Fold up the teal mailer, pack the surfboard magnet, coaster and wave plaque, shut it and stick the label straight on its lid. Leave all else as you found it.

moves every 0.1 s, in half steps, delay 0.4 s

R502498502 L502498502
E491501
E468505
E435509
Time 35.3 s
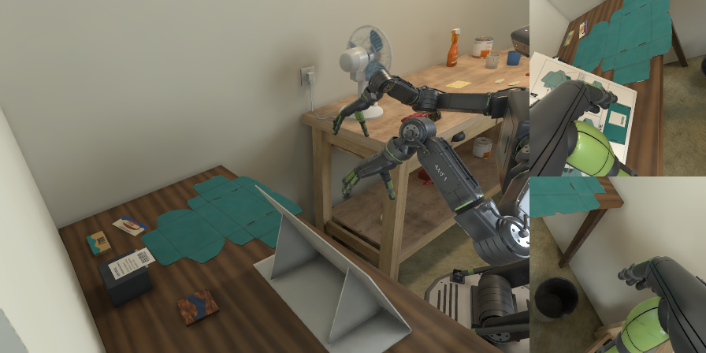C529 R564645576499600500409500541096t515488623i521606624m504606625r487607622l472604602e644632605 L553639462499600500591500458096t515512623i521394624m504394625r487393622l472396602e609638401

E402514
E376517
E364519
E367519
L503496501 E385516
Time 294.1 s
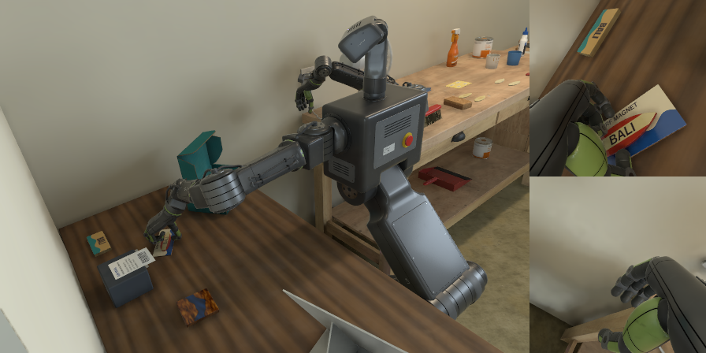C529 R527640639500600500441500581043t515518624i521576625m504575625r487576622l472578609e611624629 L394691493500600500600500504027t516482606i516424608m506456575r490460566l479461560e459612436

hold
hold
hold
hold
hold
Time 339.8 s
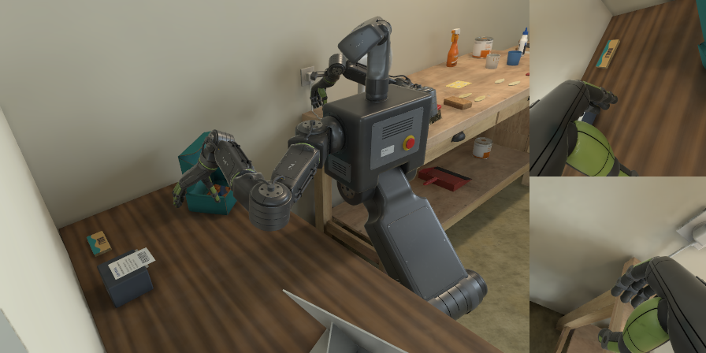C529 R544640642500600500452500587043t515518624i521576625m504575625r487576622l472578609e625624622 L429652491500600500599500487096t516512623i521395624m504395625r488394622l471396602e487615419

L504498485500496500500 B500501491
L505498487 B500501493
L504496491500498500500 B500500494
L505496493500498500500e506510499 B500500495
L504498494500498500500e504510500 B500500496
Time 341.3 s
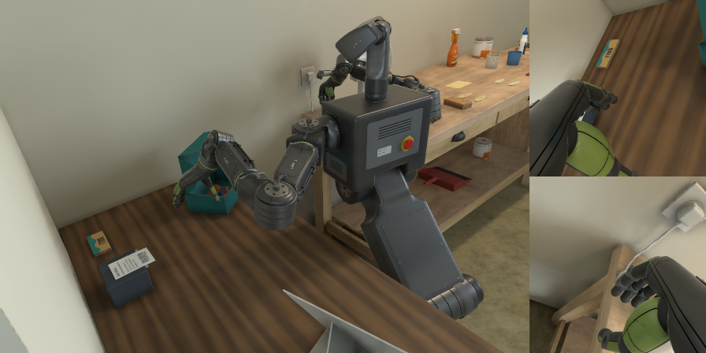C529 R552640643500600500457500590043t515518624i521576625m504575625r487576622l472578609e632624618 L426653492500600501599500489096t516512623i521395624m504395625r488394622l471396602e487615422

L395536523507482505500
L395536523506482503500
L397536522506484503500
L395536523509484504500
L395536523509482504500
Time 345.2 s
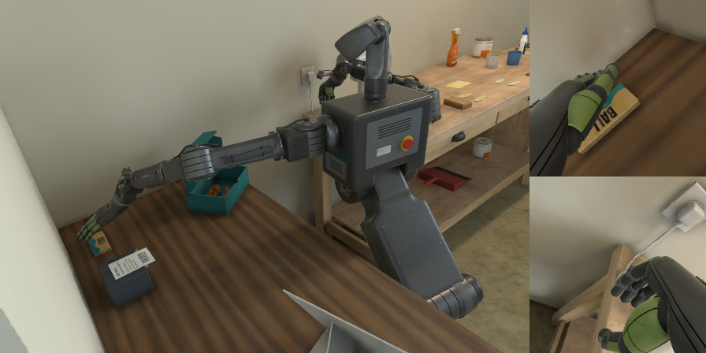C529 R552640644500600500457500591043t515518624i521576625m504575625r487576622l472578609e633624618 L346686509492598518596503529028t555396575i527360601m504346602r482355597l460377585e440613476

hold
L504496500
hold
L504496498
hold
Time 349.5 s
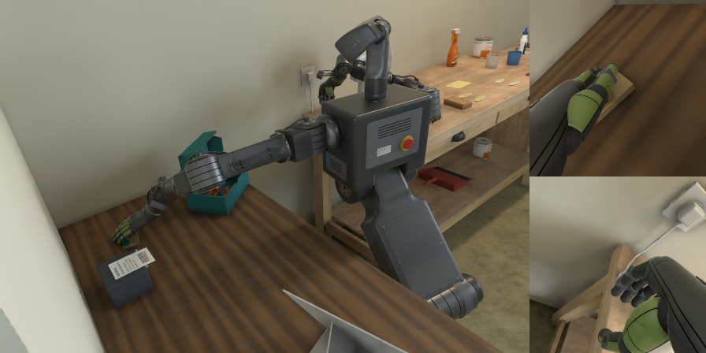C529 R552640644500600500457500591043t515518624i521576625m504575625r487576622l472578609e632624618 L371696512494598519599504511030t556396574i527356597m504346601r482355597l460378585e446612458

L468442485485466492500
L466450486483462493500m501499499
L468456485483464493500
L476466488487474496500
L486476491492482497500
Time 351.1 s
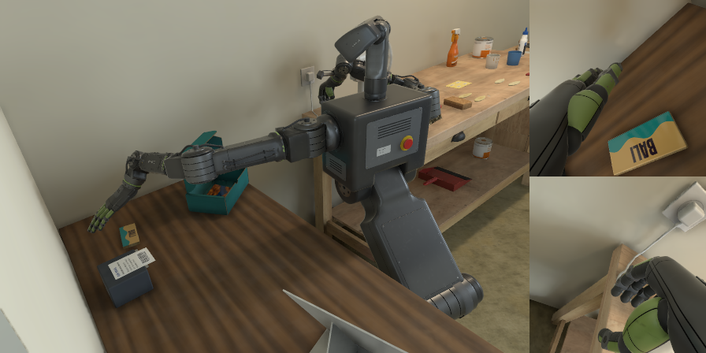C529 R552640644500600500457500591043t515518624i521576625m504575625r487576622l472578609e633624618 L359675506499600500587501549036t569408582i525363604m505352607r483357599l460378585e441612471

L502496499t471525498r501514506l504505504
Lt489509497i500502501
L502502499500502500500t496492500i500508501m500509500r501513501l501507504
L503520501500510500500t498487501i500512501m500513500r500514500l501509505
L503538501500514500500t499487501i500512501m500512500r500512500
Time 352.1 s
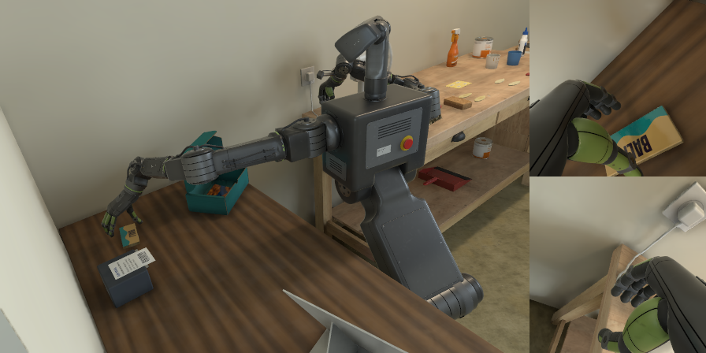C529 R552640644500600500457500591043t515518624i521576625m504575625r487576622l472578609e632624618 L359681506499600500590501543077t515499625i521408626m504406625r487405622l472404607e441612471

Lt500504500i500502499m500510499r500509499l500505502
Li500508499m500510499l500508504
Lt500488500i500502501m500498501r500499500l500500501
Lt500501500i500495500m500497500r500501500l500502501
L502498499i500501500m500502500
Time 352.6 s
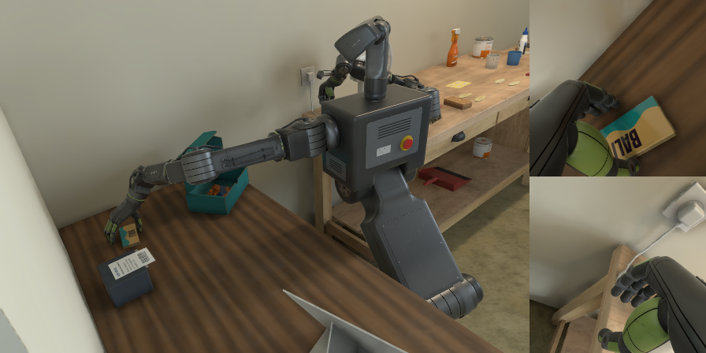C529 R552640644500600500457500591043t515518624i521575625m504575625r487576622l472578609e632624618 L359688506499600500591501541071t515491624i521405627m504404626r487403622l472402605e441614472

L502500499i500503499
L502504499r500501500
L502506499
L502508499
L502496499
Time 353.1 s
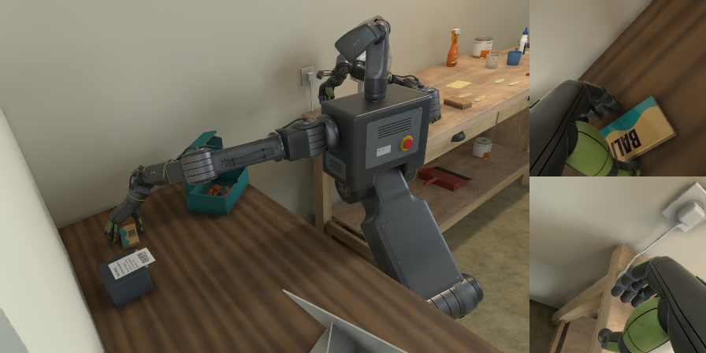C529 R552640644500600500457500591043t515518624i521576625m504575625r487576622l472578609e633624618 L359688506499600500591501541071t515495625i521409626m504409625r487409622l473410609e441614472

hold
hold
L504498498
hold
hold
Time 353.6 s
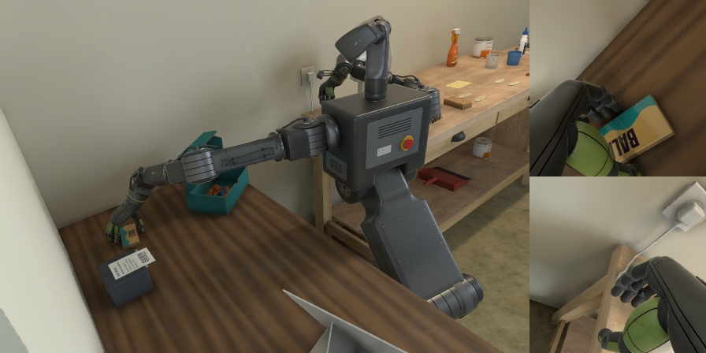C529 R552640644500600500457500591043t515518624i521576625m504575625r487576622l472578609e632624618 L359689506499600500591501541071t515496624i521410626m504410625r487409622l473410609e441614473

hold
hold
L502496499
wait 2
Lt500495500i500504500m500505500r500505500l500504500
Ll500504500
Li500504500m500505500r500505500l500502500
Lt500496500i500504500m500505500r500505500l499498499
Lt500496500i500504500m500505500r500505500l499497498
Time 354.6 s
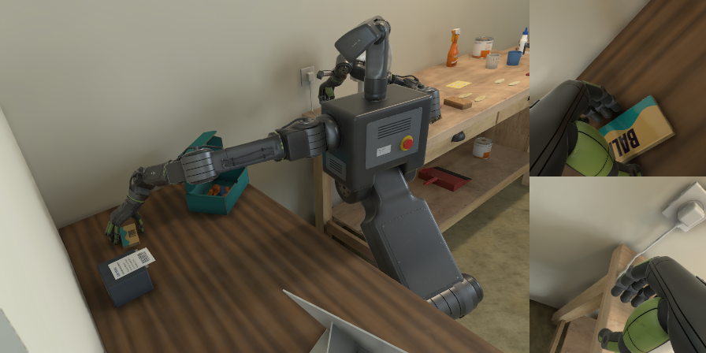C529 R552640644500600500457500591043t515518624i521576625m504575625r487576622l472578609e632624618 L359689506499600500591501541071t515496624i521410626m504410625r487409622l473411609e441614473

Lt500496500i500505500m500505500r500505500l499497498
Lt500496500i500505500m500505500r500505500l499492498
Lt500496500i500505500m500505500r500505500
Lt500501500i500505500m500500499r500505500
Li500505500m500499500r500505500
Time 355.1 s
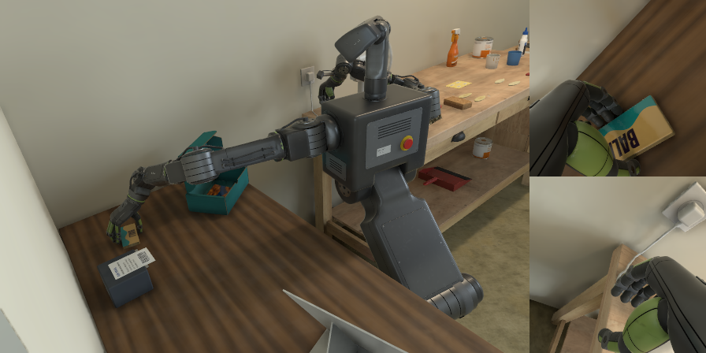C529 R552640644500600500457500591043t515518624i521576625m504575625r487576622l472578609e632624618 L359689506499600500591501541058t515490624i521416626m504418625r488417622l473418611e441614473

Lt500494500i500502500m500502500r500501500
Lt500483498i500504499m500505499r500501500
Lt501474496i500508498m500507498r500502499l500501500
Lt501475496i500511498
Lt501476496i499513498m500508499
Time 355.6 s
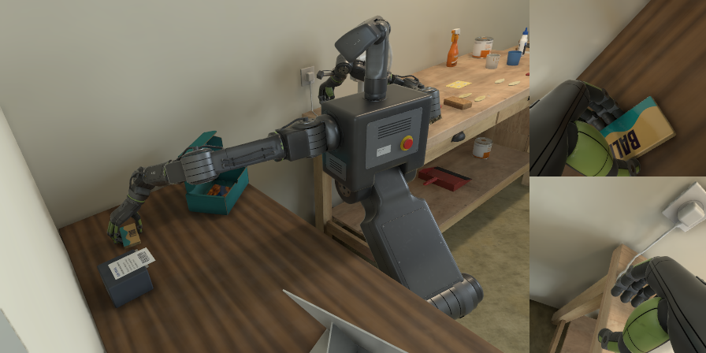C529 R552640644500600500457500591043t515518624i521576625m504575625r487576622l472578609e632624618 L359689506499600500591501541054t515491624i521423626m504421625r487424622l472410609e441614473

Ll500502500
Lt500476496
Li500513498
Ll500502500
hold
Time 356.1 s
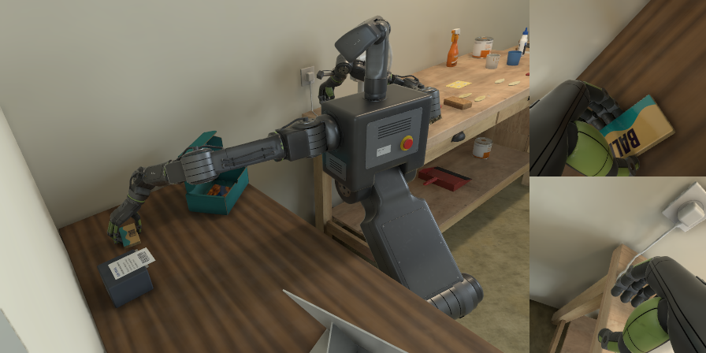C529 R552640644500600500457500591043t515518624i521576625m504575625r487576622l472578609e632624618 L359689506499600500591501541050t516487624i521422625m504422625r487423621l472411609e441614473

hold
Ll500502500
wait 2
L506452499
L513410502500502500500t499476496l500501500
L537402506501510502500
L565416512500518500500
L584432515500522500500
L588446517499522498500m501508498l500501500
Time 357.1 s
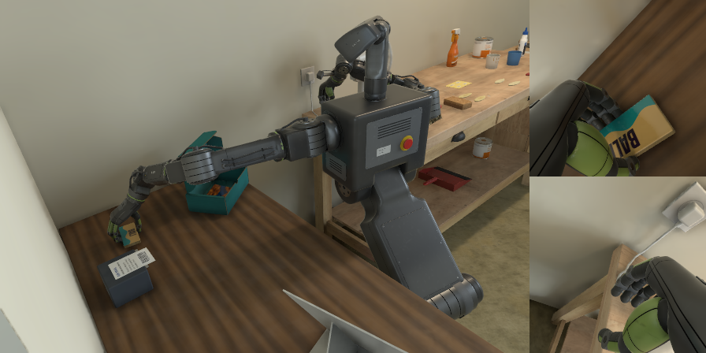C529 R551640644500600500457500591043t515518624i521576625m504575625r487576622l472578609e633624618 L359682506499600500591501541049t516487624i521422625m504423625r487423621l472417609e442612469

L573460514499520498500
L553470511501514497500
L530484505502508499500
Li500512498l500502500
hold
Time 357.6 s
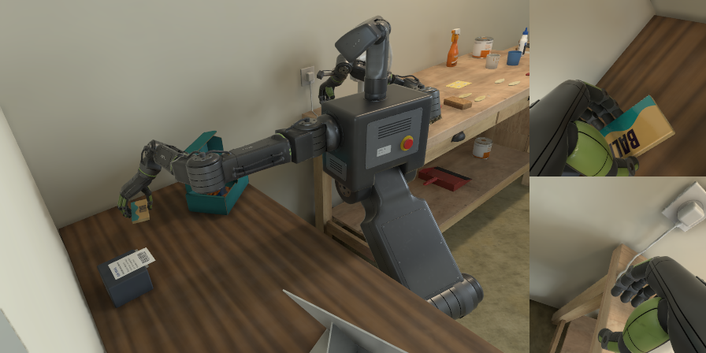C529 R552640644500600500457500591043t515518624i521576625m504575625r487576622l472578609e633624618 L375665509498600499596502527050t515487624i521423625m504423625r487423621l472418609e448610455

L503498501499500498500
hold
Ll500502500
hold
L501498502
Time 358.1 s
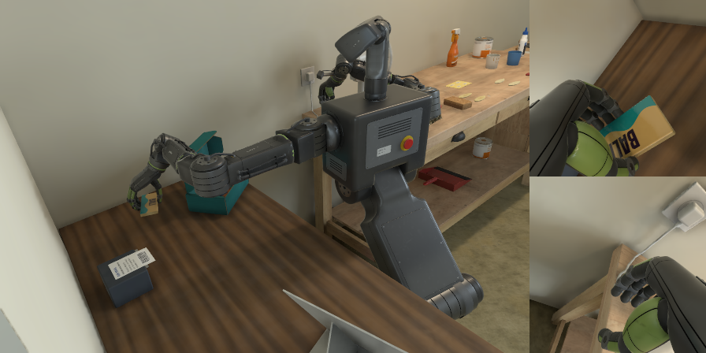C529 R552640644500600500457500591043t515518624i521576625m504575625r487576622l472578609e632624618 L382661511498600500598502520049t515487624i521423625m504423625r487423621l472420609e451610451

L500498504 B500500502
L502496508l500502500 B500500503
L503496510500502500500 B500499505
L503496514 B500499506
L502496517501504502500 B500499507
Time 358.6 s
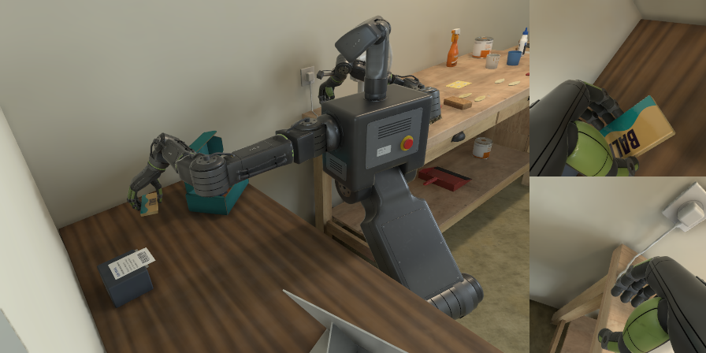C529 R551640644500600500457500590043t515518624i521576625m504575625r487576622l472578609e632624618 L382661511499600499598501520050t515487624i521423625m504423625r487423621l472422609e450610452

L500496522l500502500 B500499508
L501498524500504500500 B500499509
L502498526500504500500 B500499511
L500498529500504500500 B500499512
L499496531500506500500r501503500l500502500 B500498513
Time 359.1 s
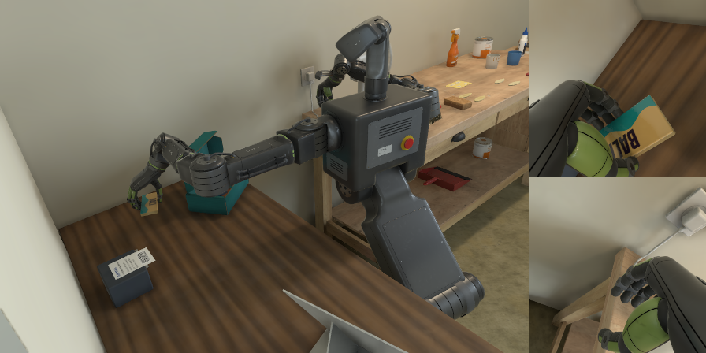C529 R549640644500600500456500590043t515518624i521575625m504575625r487576622l472578609e631624619 L382661511499600500598501520050t515487624i521423625m504423625r487423621l472424609e451610451

L501496535500506500500 B500498514
L501496537500506500500 B499498515
L500496541500506500500 B499498516
L500496541501506502500 B500498517
L500496543501508502500 B500498518
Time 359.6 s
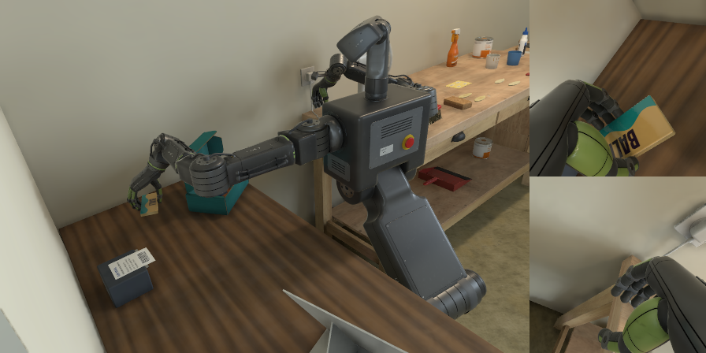C529 R543640643500600500451500587043t515518624i521575625m504575625r487576622l472578609e626624623 L382661511499600499598501520050t515487624i521423625m504423625r488423622l472427609e451610452

L499498548500508500500 B500498518
L499498549500508500500t501475495m500508498 B500498519
L499496551500508500500 B500498520
L499496553500508500500 B500498521
L501498554502508499500 B500497522
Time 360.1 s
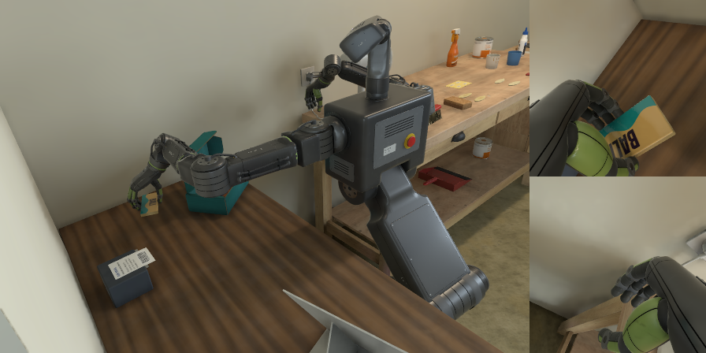C529 R536640641500600500446500584043t515518624i521576625m504575625r487576622l472578609e621624625 L382661511499600499598501520050t515487624i521423625m504423625r488423622l472427609e451611452

L500498556502508501500e482498537 B500497523
L500496558501510502500e482496538 B499497523
L500494560501510502500e482496540 B499497523
L500496558500510500500e482498542 B500497523
L499496560500510500500e483500543 B500498524
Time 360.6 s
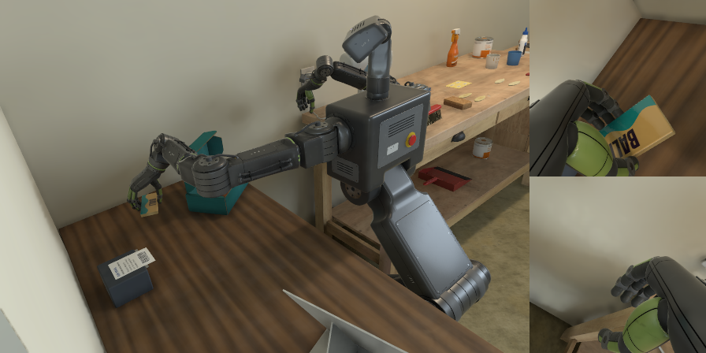C529 R527640638500600500440500580043t515518624i521575625m504575625r487576622l472578609e613624629 L382662511500600500598500520049t515487624i521423625m504423625r488423622l472427609e452611453

L499498564500510500500e483500545 B500498525
L498498562500510500500e482500546 B500497525
L498496561500510502500e484500547 B500497525
L502496564500510502500t502476496e483500547 B500497525
L500496563500510500500e486500548 B500497525
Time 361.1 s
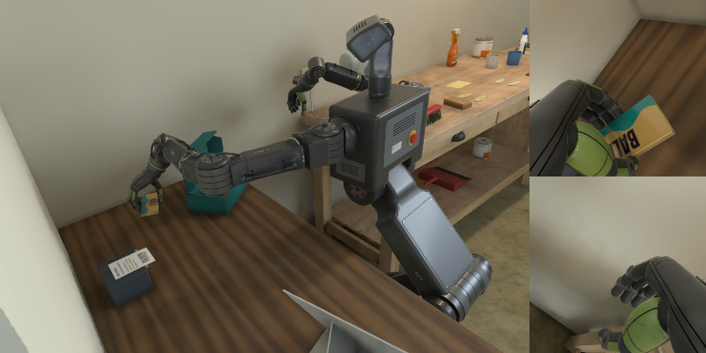C529 R517640635500600500433500574043t515518624i521576625m504575625r487576622l472578609e603624633 L382661511499600500598501520049t515487624i521423625m504423625r488423622l472427609e454611453

L499498563500510500500e485500548 B499497525
L500498562500510500500 B499497524
L501496562500510500500 B500497524
L500496562502508502500 B500497524
L498498562502508502500 B500497524
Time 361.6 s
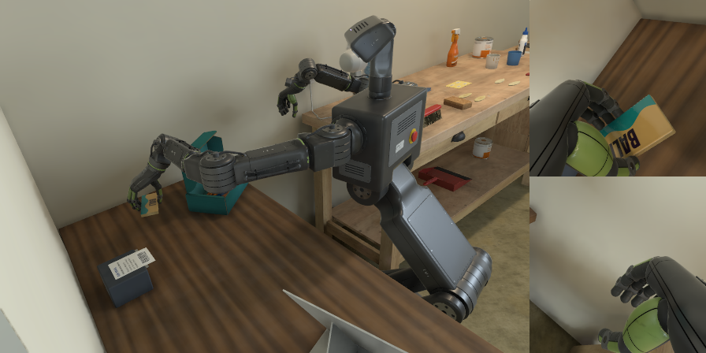C529 R506640629500600500425500567043t515518624i521576625m504575625r487576622l472578609e591624637 L382661511499600499598501520049t516487624i521422625m504423625r488423622l472427609e456610455

L499498560500510500500 B500497524
L500496558500510500500 B500497524
L499496558500510500500 B500498523
L500496556500508502500t500476495 B500498522
L499496554500508502500 B499497521
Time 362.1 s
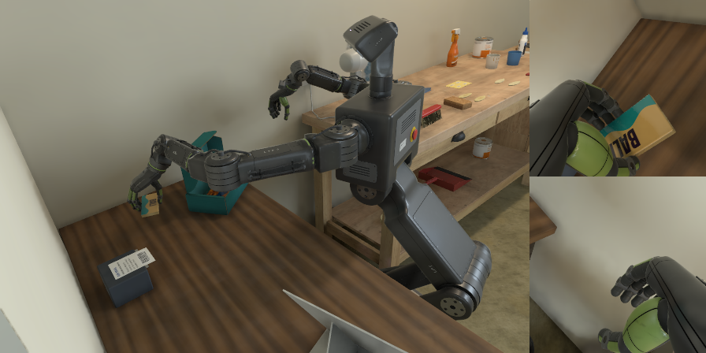C529 R498640624500600500420500560043t515518624i521576625m504575625r487576622l472578609e582624638 L382662511499600500598501520049t516487624i521423625m504423625r488423622l472427609e459611457

L500496552500508500500 B499497521
L502496552500508500500e494496544 B500498520
L499498550500508500500e496494544 B500498519
L497498546500508500500 B500498519
L501496542500506500500 B500498518
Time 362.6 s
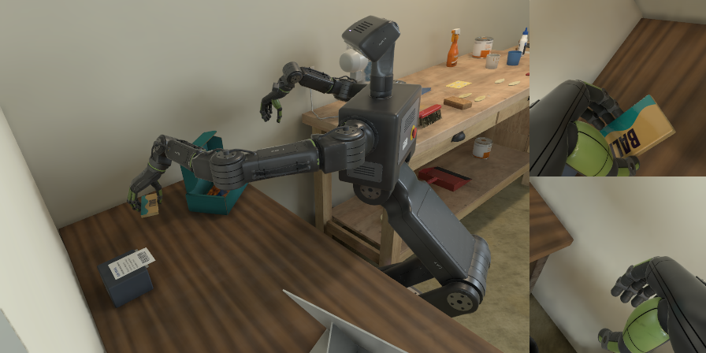C529 R490640618500600500415500553043t515518624i521576625m504575625r487576622l472578609e573624639 L382661510499600500598501520049t516487624i521422625m504423625r488423622l472427609e462612460

L500496540500506502500t499476496r500504499 B500498517
L500496540500506502500 B500498515
L502496537502506500500 B500498514
L502496535502506500500 B500498514
L500498531500506500500 B500499513
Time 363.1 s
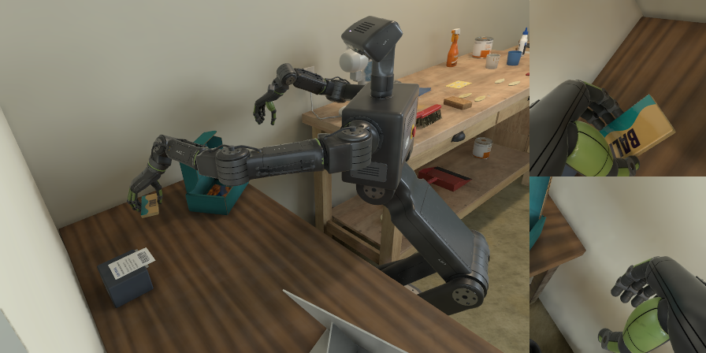C529 R483640612500600500412500547043t515518624i521576625m504575625r487576622l472578609e564624640 L382661510499600500598501520049t516487624i521422625m504423625r488423622l472427609e465611463

L500496529 B500499511
L501496525500504500500 B499499510
L502496521 B499499509
L502498519500502502500 B500499508
L503498515500502502500 B500499506
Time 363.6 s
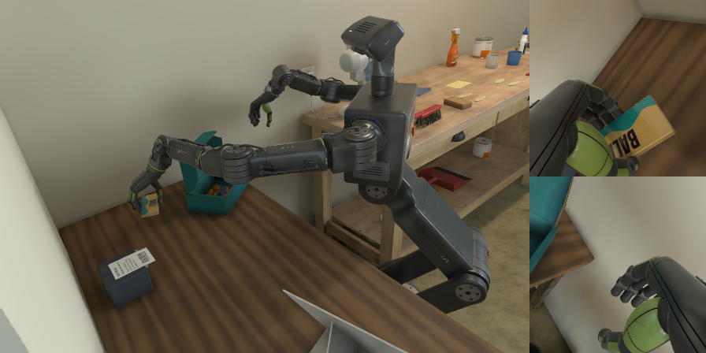C529 R479640608500600500409500542043t515518624i521576625m504575625r487576622l472578609e558624639 L382661510499600500598501520049t515487624i521423625m504423625r488423621l472427609e468612466

L501498513500502500500 B500499505
L501496511500502500500 B500499504
B500500503
L503498503
hold
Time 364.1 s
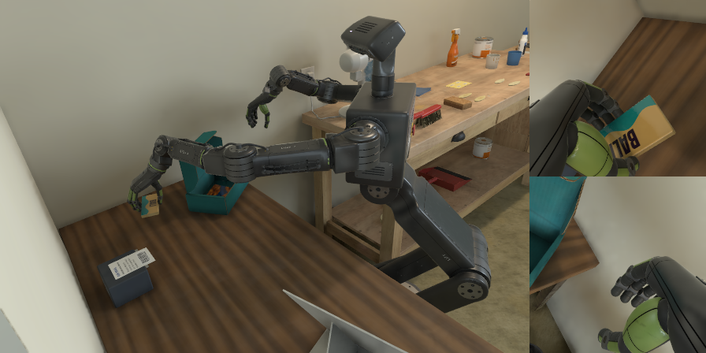C529 R476640605500600500408500540043t515518624i521576625m504575625r487576622l472578609e554624639 L382661510499600500598501521049t515487624i521423625m504423625r488423621l472427609e469612468

L502498499
hold
hold
R488510497486498505500t500494500i500506500m500506500r500506500l500506500 L537496501500506500500
R473522491472498511500t500483500i500518500m500518500r500517500l500514499 L569498503500512500500
R466528489465496514500t500472499i500525500m500528500r501525501l500521495 L586498502500514500500
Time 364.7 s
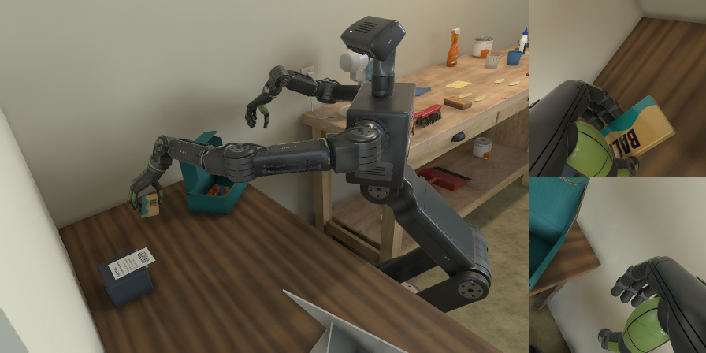C529 R476640604500600500408500539043t515518624i521576625m504575625r487576622l472578609e553624639 L382661510499600500598501521049t515487624i521423625m504423625r488423621l472427609e470612469

R460532488459494516500t500476499i499520500m500524500r501521500l500517494 L602498506500516498500
R454538488454494517500m500514499 L614498507500518498500e517494428
R452542486452496519500i500506499r500506499l500505498 L618500508500520498500e519492433
R452542486452496519500l500502499 L619500512500522498500
R456536487458496518500 L612498531500522498500
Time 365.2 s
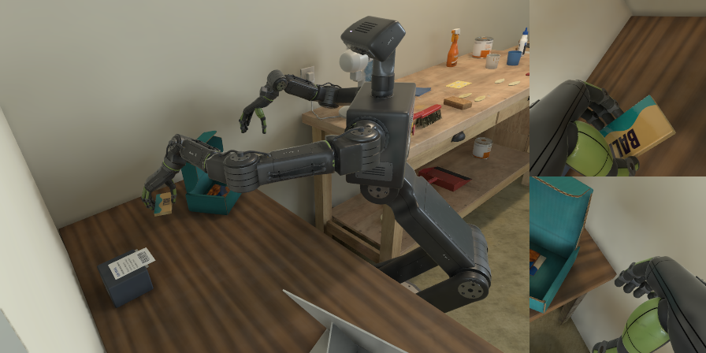C529 R468646601492597475407501536094t515492624i521600626m504602626r488601623l472599605e557632639 L400662511498600500599502511049t515487624i521423625m504423625r488423621l472427609e472612452

R463530491465498516500l500501499 L602498553500520498500
R473524491472498511500 L591500573499520496500
R483516496482498508500l500501500 L583500587499520496500e480496553
Rl500499501 L577500592500520498500
L574498591500520500500
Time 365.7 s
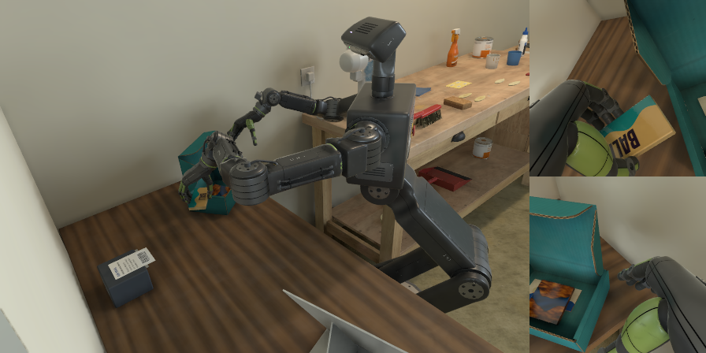C529 R456655597481579441405501532096t515488623i521604625m504607625r488606622l472603603e559644635 L427662516498600500600502493049t515487624i521423625m504423625r488423621l472427609e476611440

Rl499500500 L564502595500520498500
R502498499l500501499 L546504592500516498500e488504586
L516506574e493502566
L493506550502504500500e498504549
L490504522e499500527
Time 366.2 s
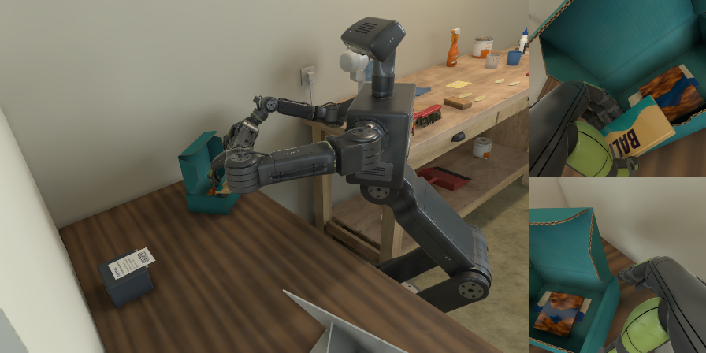C529 R453658596478571433405500530096t515488623i521604625m504607625r488606622l472603603e558649632 L448663540499600500597500475049t515487624i521423625m504423625r488423621l472427609e472612454

L497498503e500500508
hold
hold
hold
hold
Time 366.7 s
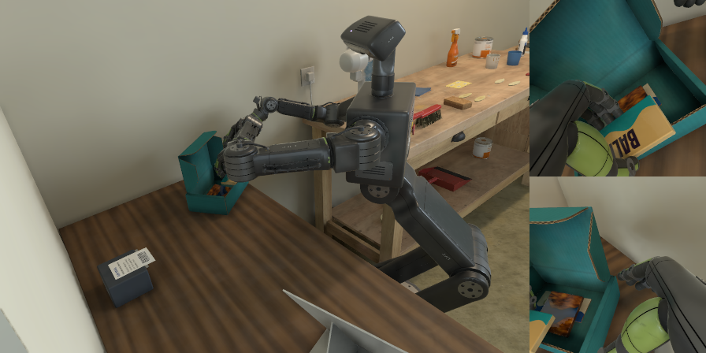C529 R453658596478571433405500531096t515488623i521604625m504607625r488606622l472604602e559648632 L450665555500600500595500469049t515487624i521423625m504423625r488423621l472427609e470612469

hold
R502498499 L499500496
hold
hold
hold
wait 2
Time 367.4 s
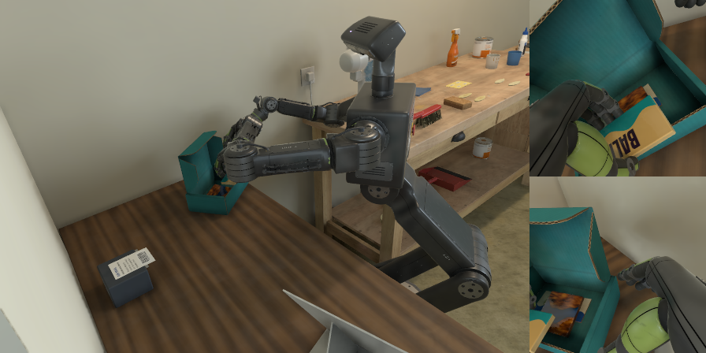C529 R453658596478571433405500531096t515488623i521604625m504607625r488606622l472604602e559649632 L450664554500600500595500469049t515487624i521423625m504423625r488423621l472427609e470612469

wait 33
L476500506
L448502516
L437504519
L440508518
L454522511500508502500
L473540508500518502500
L487556501501524502500e501524494
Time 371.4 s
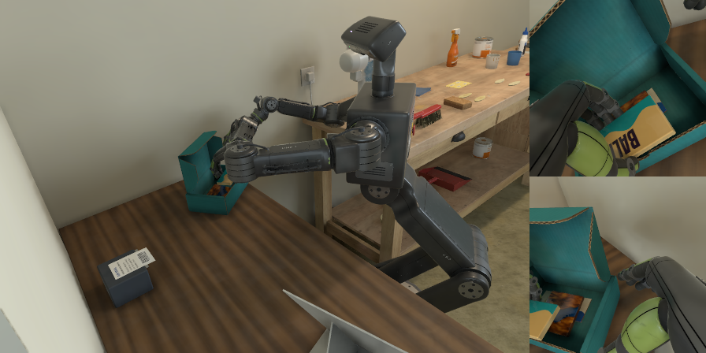C529 R453658596478571433405500531096t515488623i521604625m504607625r488606622l472604602e559649632 L444665556500600500595500469049t515487624i521423625m504423625r488423621l472427609e470613470

L496560499502526500500
L501548496502522500500
L503534497502516500500
L502520499
L502512499500502500500
